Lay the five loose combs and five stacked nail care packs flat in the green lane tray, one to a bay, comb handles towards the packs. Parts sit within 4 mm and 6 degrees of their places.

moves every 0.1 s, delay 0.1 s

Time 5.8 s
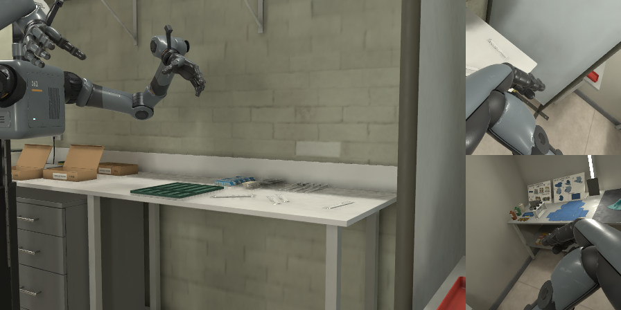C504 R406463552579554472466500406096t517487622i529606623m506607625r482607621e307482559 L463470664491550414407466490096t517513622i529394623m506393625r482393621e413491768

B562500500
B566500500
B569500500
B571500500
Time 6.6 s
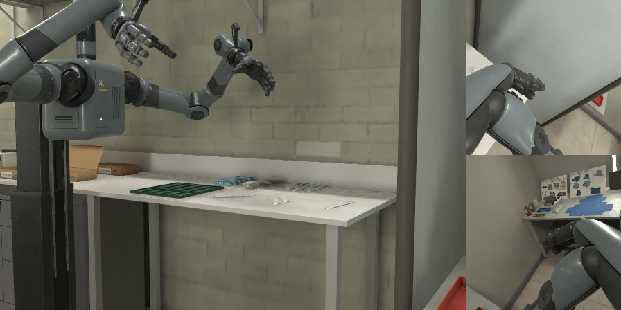C504 R466464541579555471466500406096t517487622i529606623m506607625r482607621e370481547 L523470653491550414407466490096t517513622i529394624m506393625r482393621e475491756

B560500500
B556500500
B550500499
B543500499
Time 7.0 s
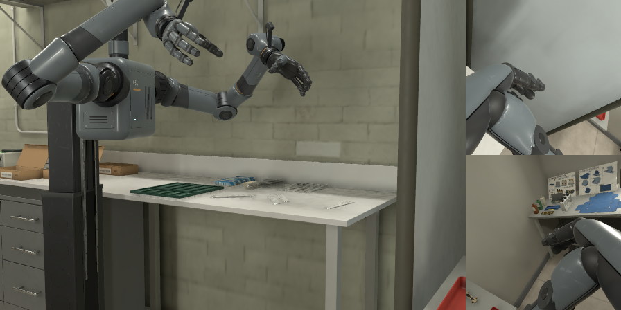C504 R492464536579555472466500406096t517487622i529606623m506607625r482607621e394481542 L548470648491550414407466490096t517513622i529394623m506393625r482393621e499491752

B536500500
B528500500
B519500500
B510500500
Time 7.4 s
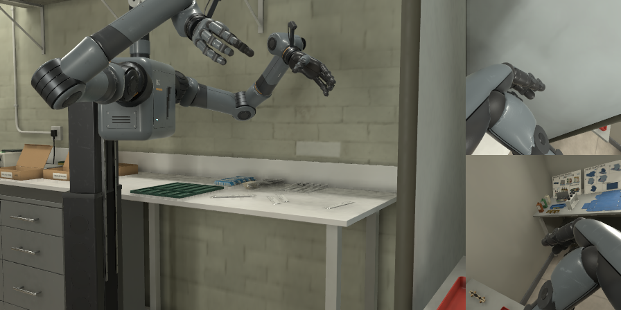C504 R505464534579555471466500406096t517487622i529606623m506607625r482607621e405481540 L562470646491550414407465490096t517513622i529394623m506393625r482393621e510491750

B503500502
B500500508
B500500517
B500500527
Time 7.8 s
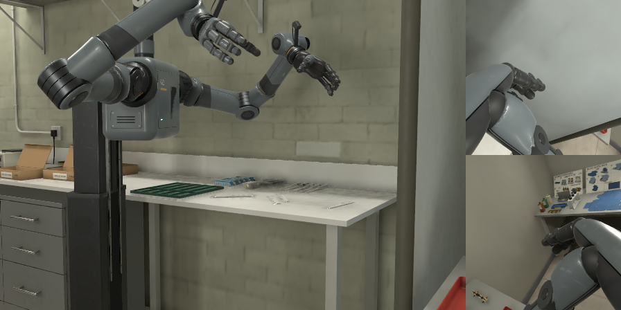C504 R508463534579554472467500406096t517487622i529606623m506607625r482607621e410481540 L563470647492550414407466489096t517513622i529394624m506393625r482393621e511491751

L503501502 B500500537
R503500502 B500500545
B500500553
R499499502 L498499502 B500500559
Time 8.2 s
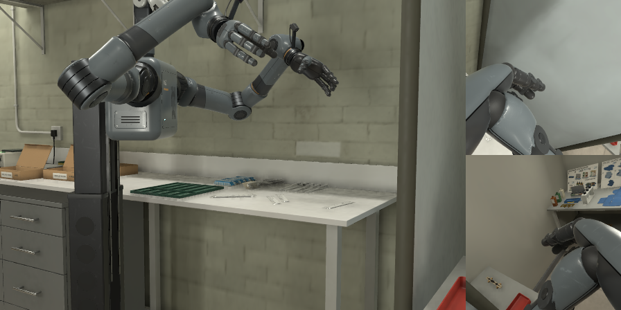C504 R521464543581555480476500403096t517487622i529606623m506607625r482607621e421481539 L566470661500550413408466480096t517513622i529394623m506393625r482393621e503491759

B500500565
B500500570
R501500501 B500500575
L500500501 B500500580
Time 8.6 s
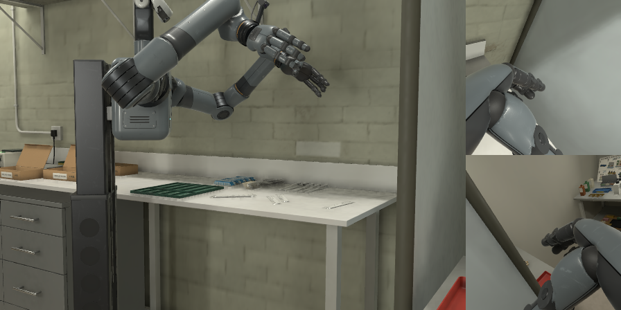C504 R542463565584554496495500400096t517487622i529606623m506607625r482607621e445481542 L564470689517550415414466463096t517513622i529394623m506393625r482393621e485491774

B500500582
B500500583
B500500583
B500500584
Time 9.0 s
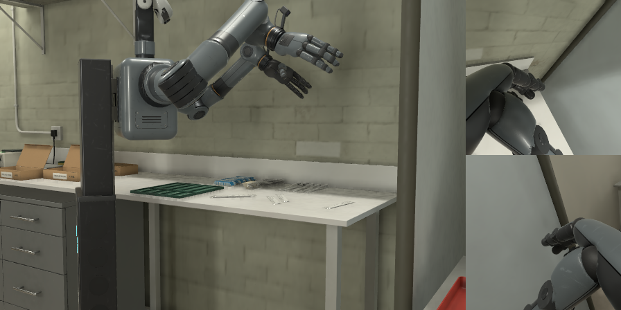C504 R563464598582555516519500402096t517487622i529606623m506607625r482607621e475481553 L555470724536550421425466444096t517513622i529394623m506393625r482393621e458491787

R500500500 L500500500 B500500581
B500500578
B500500573
B500500569
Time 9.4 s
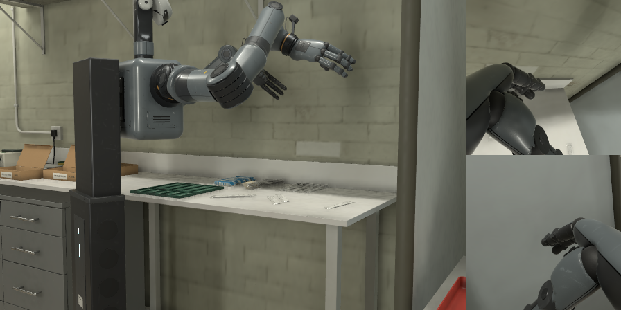C504 R576464636576555535542500409096t517487622i529606623m506607625r482607621e501481570 L537470755554550432441466427096t517513622i529394623m506393625r482393621e428491793

B500500563
B500500555
R500500498 B500500547
L501500498 B500500540
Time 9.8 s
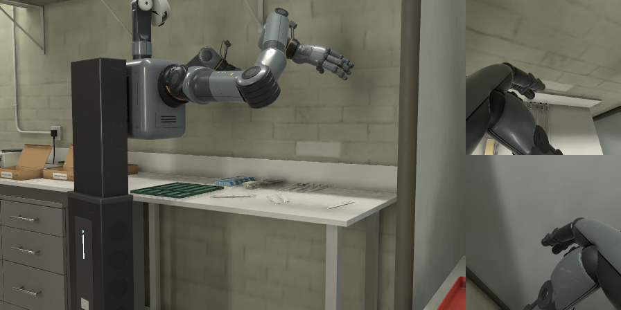C504 R579463666568554549558500419096t517487622i529606623m506607625r482607621e518481587 L518470776566550444456466417096t517513622i529394623m506393625r482393621e404491793

B500500531
B500500522
R500500499 B500500512
R500500498 L501499499
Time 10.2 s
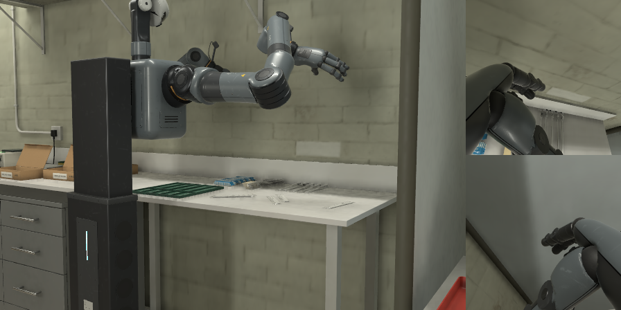C504 R578463682563554555566500425096t517487622i529606623m506607625r482607621e525481597 L508470785571550451464466413096t517513622i529394623m506393625r482393621e392491791

hold
L501500499
hold
hold
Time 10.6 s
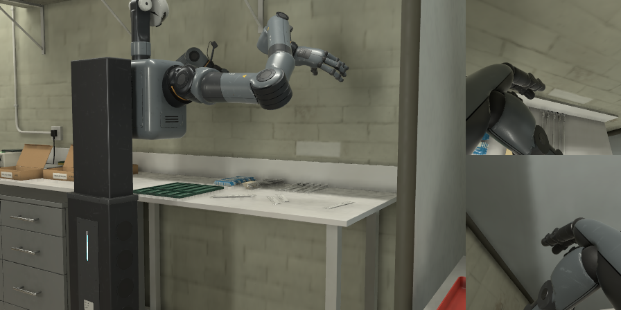C504 R578464682563554556566500425096t517487622i529606623m506607625r482607621e525481598 L507470786572550451465466413096t517513622i529394623m506393625r482393621e392491790

hold
hold
Rm500487500r500495501
Rm500461491r502473499
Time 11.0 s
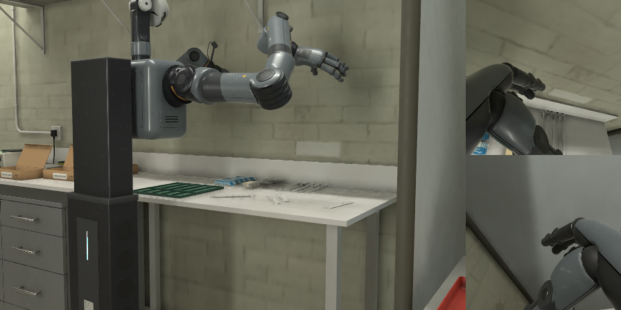C504 R578464682563554556566500425096t517487622i529606623m506607625r482607621e525481598 L507470786572550451465466413096t517513622i529394623m506393625r482393621e392491790

Ri500499500m500443469r505441478
Rm500452455r504441453
Rm500475460r502463448
hold
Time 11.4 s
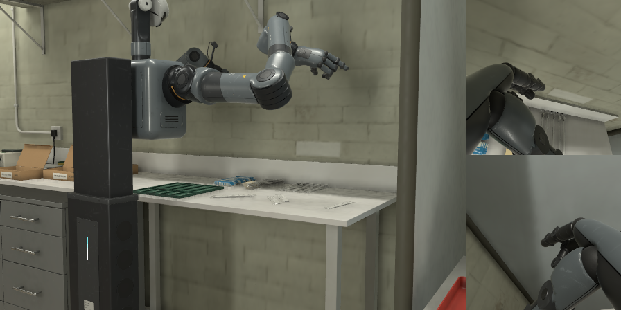C504 R578464682563554556566500425072t517487622i529605624m506547589r487543589e525481598 L507470786572550451465466413096t517513622i529394623m506393625r482393621e392491790

Rr500501489
Rr500500497
hold
R501503501502500501500
R503508502505501504500r500500499
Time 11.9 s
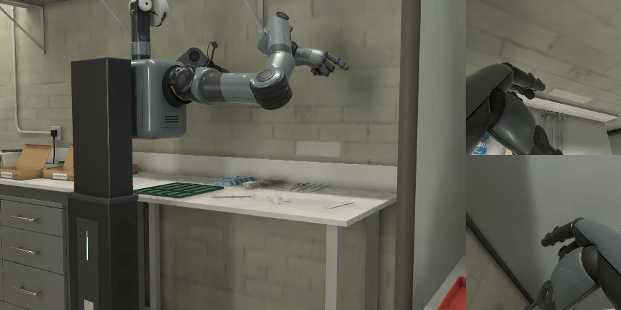C504 R578464682563554556566500425071t517487622i529605624m506544575r487540568e525481598 L507470786572550451465466413096t517513622i529394623m506393625r482393621e392491790

R505514504509503507500e500501499
R507521505514504510500e498500499
R508527506518506513500e497500497
R509533506522509516500e497504496
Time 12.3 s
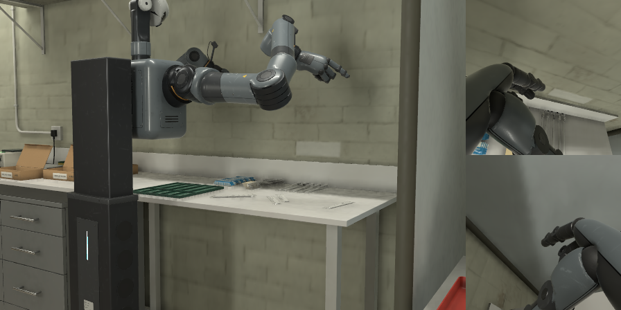C504 R580469684560553560563516424071t517487622i529605624m506544575r487540567e525482598 L507470786572550451465466413096t517513622i529394623m506393625r482393621e392491790

R509538505524512519500e497504497
R508543503526516522500e497505498
R508548500528521525500e496504496
R507551497529525527500e495505496
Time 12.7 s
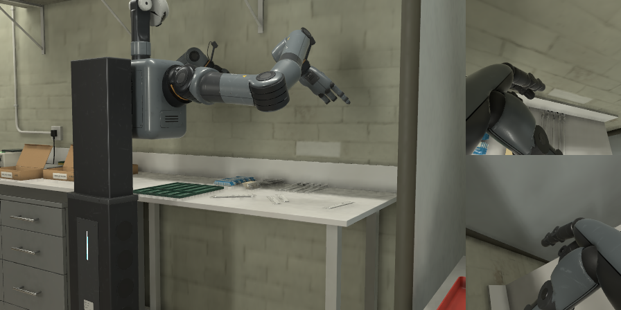C504 R584485687558546567538557428071t517487622i529605624m506544575r487540567e524484597 L507470786572550451465466413096t517513622i529394623m506393625r482393621e392491790

R505552495528529528500e495505495
R502552492526533528500e495504495
R500553489524536529500e494505494
R498550487522537529500e494505495
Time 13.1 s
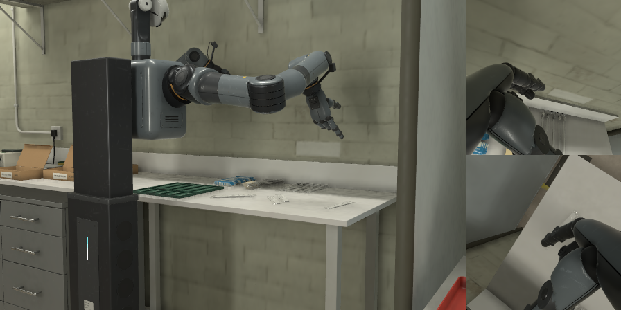C504 R587510684569546556474588461071t517487622i529605624m506544575r487540567e521486594 L507470786572550451465466413096t517513622i529394623m506393625r482393621e392491790

R496548486519537528500e494504495
R494544485516537526500e494504495
R493539486513535524500e495504496
R493533487511532521500e495503496
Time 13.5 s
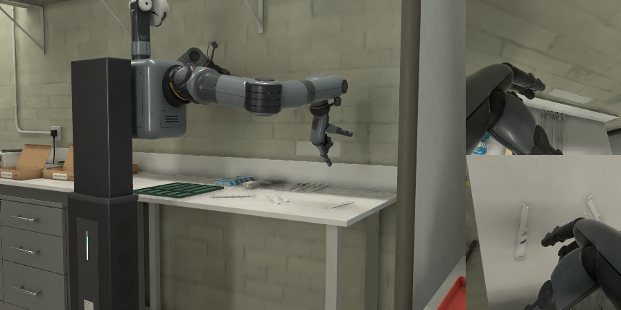C504 R585529678572560534435576505071t517487622i529605624m506544575r487540567e520487593 L507470786572550451465466413096t517513622i529394623m506393625r482393621e392491790

R494527489508527518500e496503497
R495521491506522514500e497502498
R497515493504516510500e497500497
R497509496502509506500
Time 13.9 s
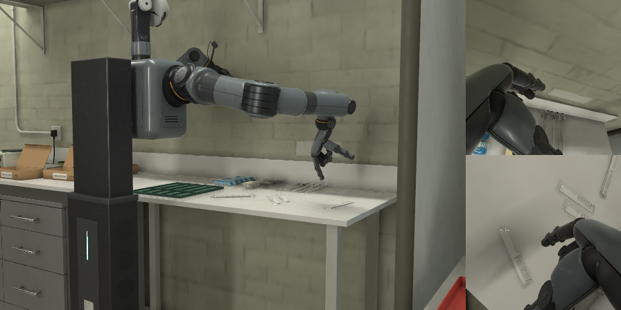C504 R583541672564576513427553543071t517487622i529605624m506544575r487540567e518488592 L507470786572550451465466413096t517513622i529394623m506393625r482393621e392491790

R499503498501504502500
hold
hold
hold
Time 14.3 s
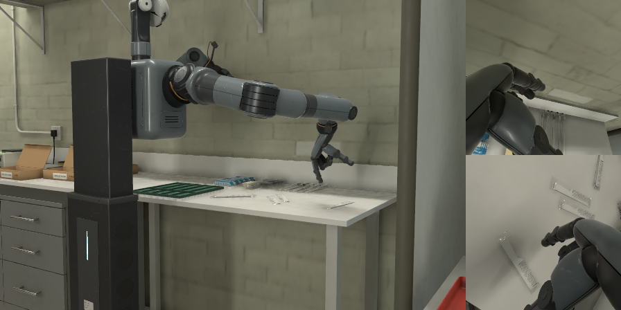C504 R582544671561579509429548551071t517487622i529605624m506544575r487540567e518489591 L507470786572550451465466413096t517513622i529394623m506393625r482393621e392491790

hold
R502498502500500501500t500504501i499491501
R504497504501501502500t500510502i499485502
R507500506502503503500t500511502i499484498
R509505508502504505500t500512500i499487492
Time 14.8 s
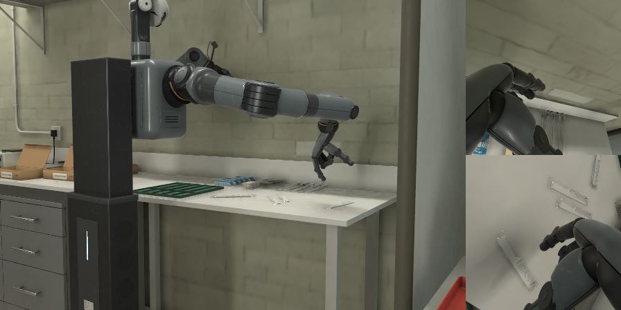C504 R583543672559580509428547552059t517493623i528594625m506544575r487540567e519488592 L507470786572550451465466413096t517513622i529394623m506393625r482393621e392491790

R512509511503505506500t500511496i499488486
R514512512504507507500t500510491i499490487
R515515513505508509500t500512485i499490492
R515516512505509509500t500510487i499490497
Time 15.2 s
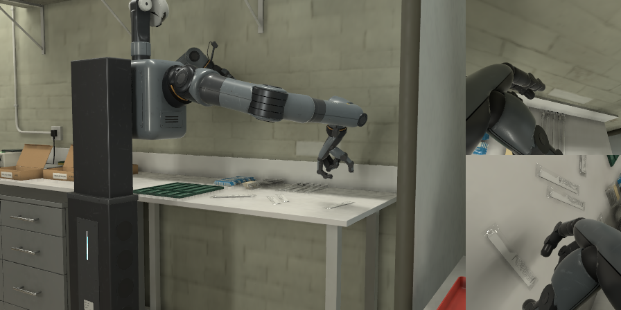C504 R589549677550586508430535562034t517510616i527576610m506544575r487540567e525493600 L507470786572550451465466413096t517513622i529394623m506393625r482393621e392491790

R514516511504509509500t500510492i499490499
R512515511504509510500t500510497i499495500
R511515511503508511500t500511499i500496500
R510515510501507511500t501504499i500496498m500500499r500500499
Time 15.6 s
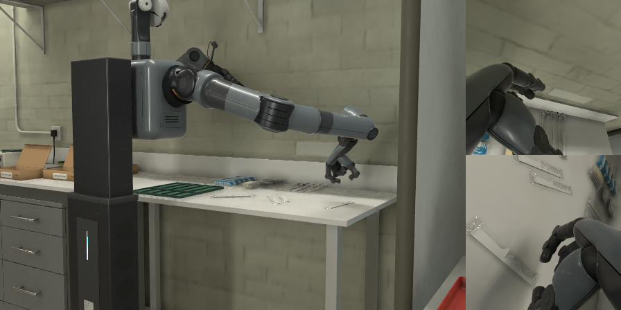C504 R594555681539592508434522572018t517521608i526567609m506544575r487540567e528498607 L507470786572550451465466413096t517513622i529394623m506393625r482393621e392491790

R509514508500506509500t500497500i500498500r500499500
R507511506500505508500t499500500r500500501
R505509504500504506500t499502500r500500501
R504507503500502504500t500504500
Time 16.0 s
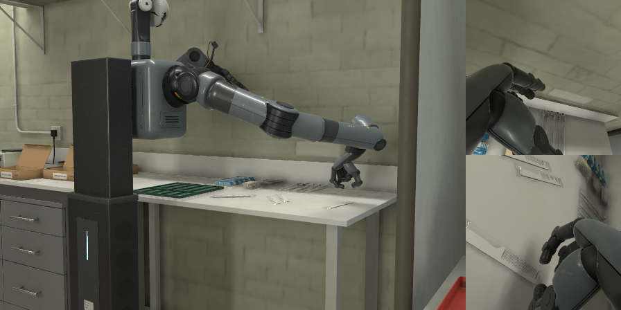C504 R597561684526596505438513577015t517523608i526565609m506544575r487540567e533502616 L507470786572550451465466413096t517513622i529394623m506393625r482393621e392491791

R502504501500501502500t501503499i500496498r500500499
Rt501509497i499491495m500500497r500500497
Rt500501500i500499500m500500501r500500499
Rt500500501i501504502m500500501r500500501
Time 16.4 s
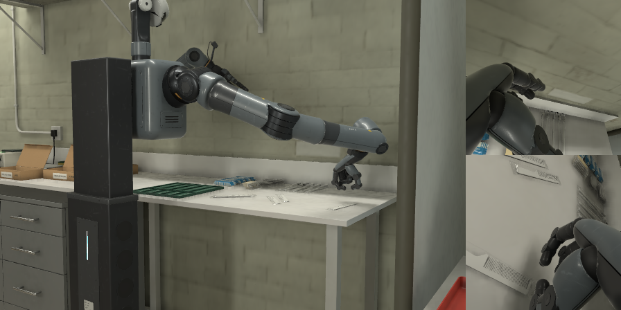C504 R598562685523597505438511578006t518530606i525560606m506544573r487540565e534504620 L507470786572550451465466413096t517513622i529394623m506393625r482393621e392491790

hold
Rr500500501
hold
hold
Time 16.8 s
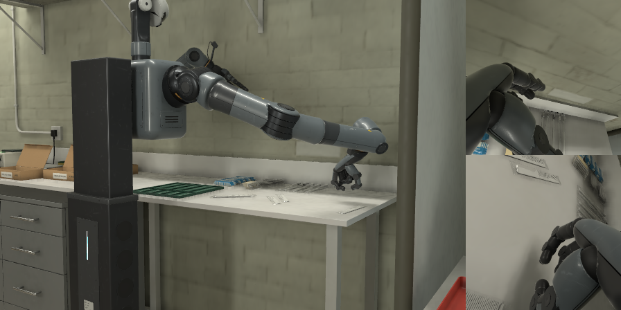C504 R598562685524597505438511578010t517528608i526565609m506544575r487540567e534504620 L507470786572550451465466413096t517513622i529394623m506393625r482393621e392491790

R500497499
R500494497
R501493491499499499500
R502495484499499498500
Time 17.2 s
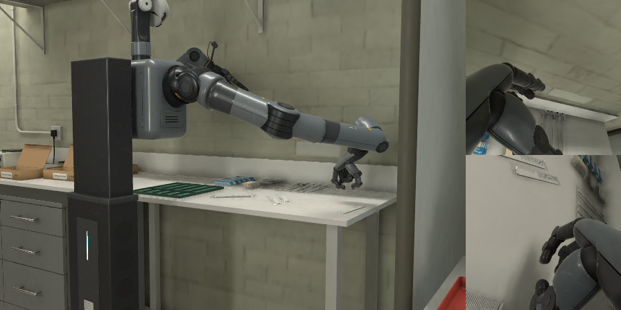C504 R598561684524597505438511578010t517528608i526565609m506544575r487540567e534503619 L507470786572550451465466413096t517513622i529394623m506393625r482393621e392491790

R503500477499499499500
R503505474498499500500
R503509478
R502510485498500501500
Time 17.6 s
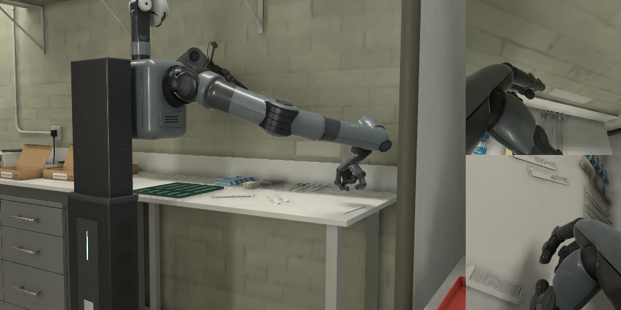C504 R599561674525597503437514577010t517528608i526565609m506544575r487540567e532501615 L507470786572550451464466413096t517513622i529394623m506393625r482393621e392491790

R501507493
hold
hold
hold
R498503497500499502500
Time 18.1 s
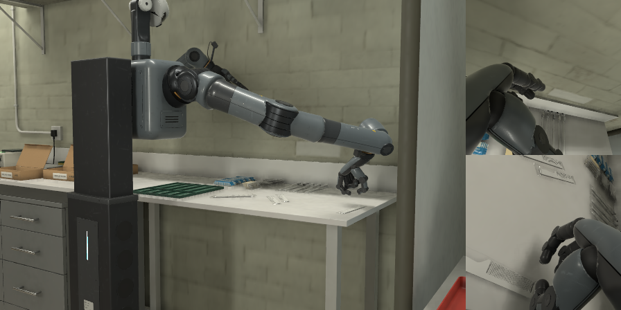C504 R600564671524597502437514576010t517528608i526565609m506544575r487540567e532501615 L507470786572550451465466413096t517513622i529394623m506393625r482393621e392491790

R497506493499499504500
R496508490498500507500
R496509488498499509500
R495511486498499510500
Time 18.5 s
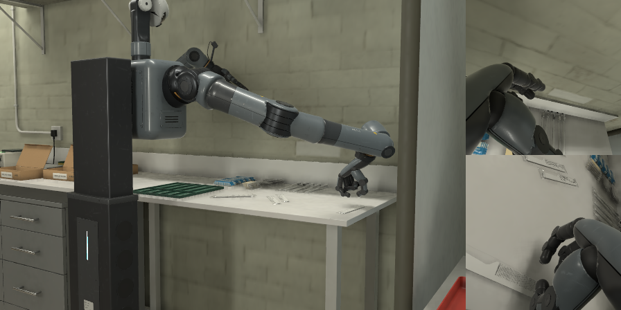C504 R598566669519598500436512576010t517528608i526565609m506544575r487540567e533502616 L507470786572550451465466413096t517513622i529394623m506393625r482393621e392491790

R494513484498499512500
R495513485498499511500
R496513488498499509500
R497512493498499506500
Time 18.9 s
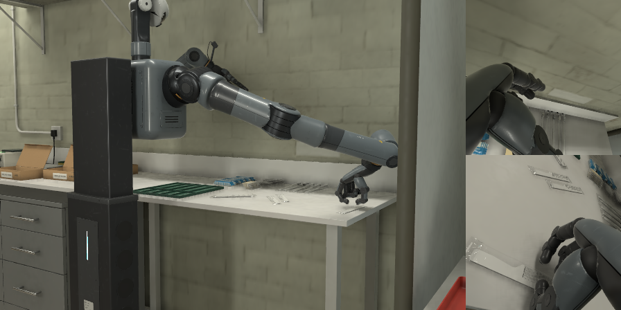C504 R596571662503600498433503575010t517528608i526565609m506544575r487540567e535504623 L507470786572550451465466413096t517513622i529394623m506393625r482393621e392491790

R498510497
hold
hold
hold
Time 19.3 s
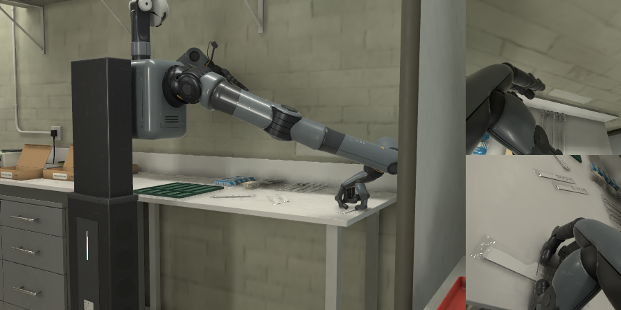C504 R595575660497600497433500574010t518528607i526565609m506544575r487540567e536505628 L507470786572550451465466413096t517513622i529394623m506393625r482393621e392491790

hold
Ri500497500
Ri500495500
hold
R500502499i500495500
